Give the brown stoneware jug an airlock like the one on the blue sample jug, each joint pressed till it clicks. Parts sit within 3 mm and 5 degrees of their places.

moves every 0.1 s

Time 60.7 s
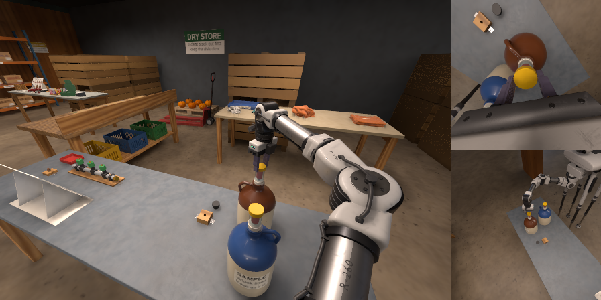C528 R534603394500600500578500562044e560558309

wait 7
R499502501
R499505501
R500509501
R500510501
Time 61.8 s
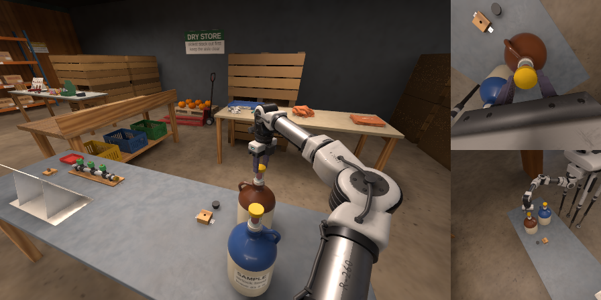C528 R534604395500600500578500562044e561559309

R500510500
R500512501
R500513501
R500512501
R500508501
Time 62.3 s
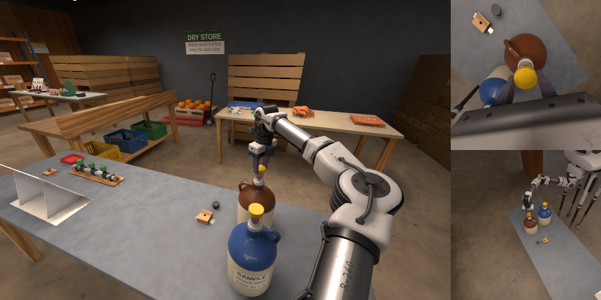C528 R534605395500600501578500562044e561559310

R500503501
R500500501
R500497500
R500496500
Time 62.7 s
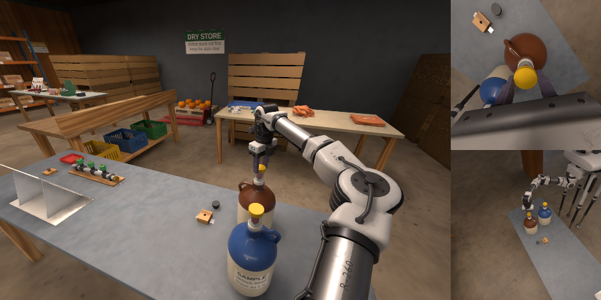C528 R534604394500600500578500562044e561559309

hold
hold
R500499499
hold
hold
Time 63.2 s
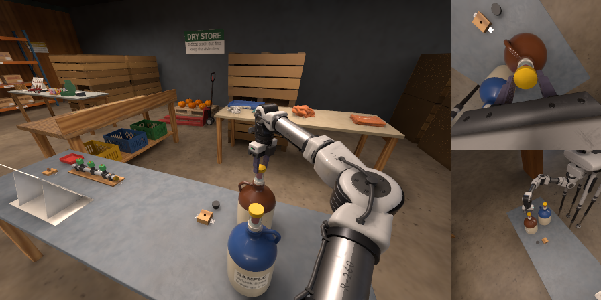C528 R534605394500600500578500562044e561559309

hold
R500500500
hold
hold
hold
R500500500500500500515
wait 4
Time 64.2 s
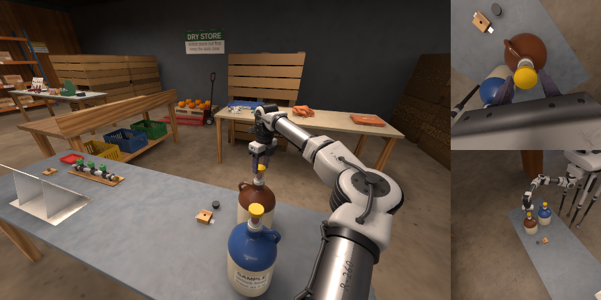C528 R534605394500600500578500562059e561559309

hold
R500496500
R499483500
R498468498
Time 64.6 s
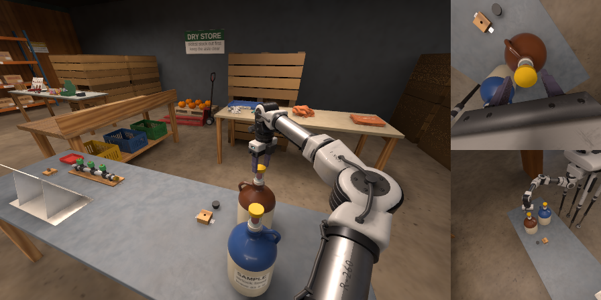C528 R534603394500600500578500562059e560558309

R497459490
R496459479
R495468466
R492479458
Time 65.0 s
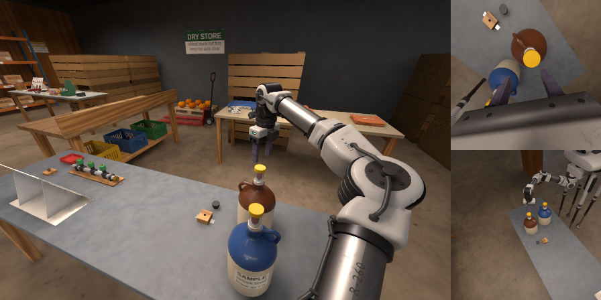C528 R533587389500600500578500562059e561549303

R492488458
R493493463
R494495470
R496497478499500500500
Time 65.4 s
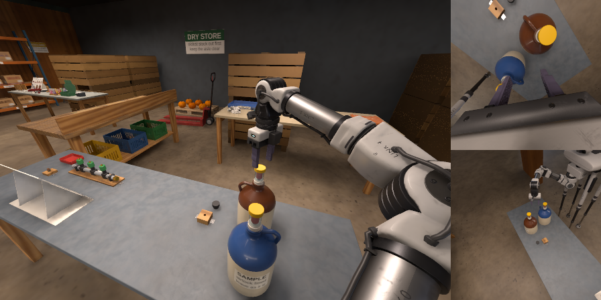C528 R529582372500600501578499562059e568545292

R498498488
hold
hold
hold
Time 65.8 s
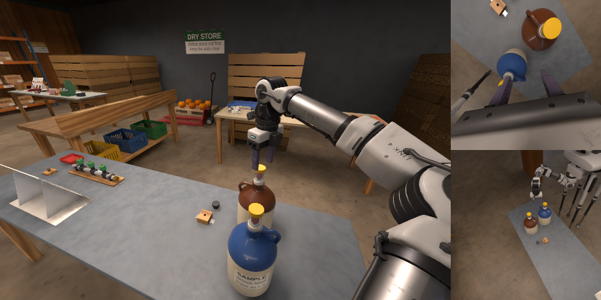C528 R529581368500600500578500562059e569544290

hold
hold
hold
hold
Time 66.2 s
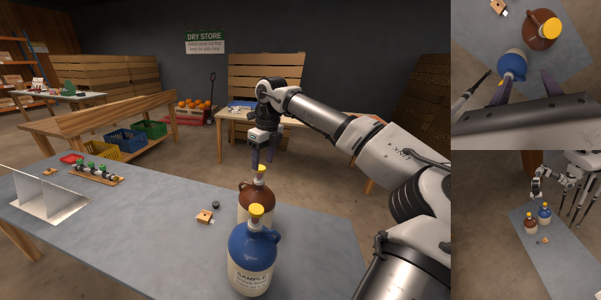C528 R529581368500600500578500562059e569544290

hold
hold
hold
hold
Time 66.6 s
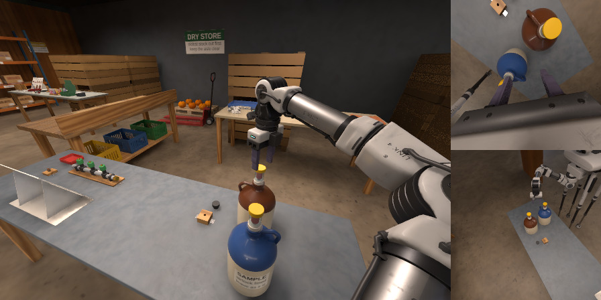C528 R529581368500600500578500562059e569545290

done
